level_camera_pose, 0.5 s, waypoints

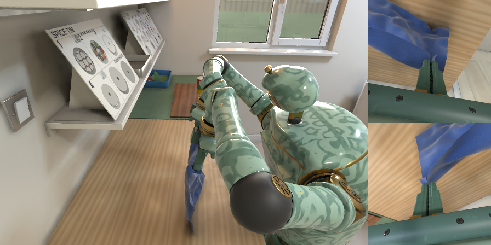R 54 450 760, -22 97 13, -51 0 -86, 2. L 47 436 552, -25 97 2, -4 1 -100, 2. Base. Camera 676, 1 47 88, 100 -2 0
R513613440478597513449500414002 L512609388475597502496501400002 B500500500

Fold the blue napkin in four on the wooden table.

R502622440477597513449500414001 L501618389474597502496501400002
